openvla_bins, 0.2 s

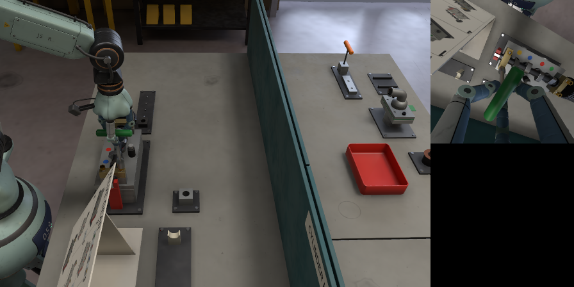R -253 -15 1070, -6 75 66, 4 -66 75, 4, tips 0 -12 146, 9 6 146, -6 4 146. Base. Camera 977, 3 -73 -68

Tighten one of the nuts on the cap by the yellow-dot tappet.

128 129 127 125 195 189 0 128 128 128 128 128 128 128 128 128 128 128 128
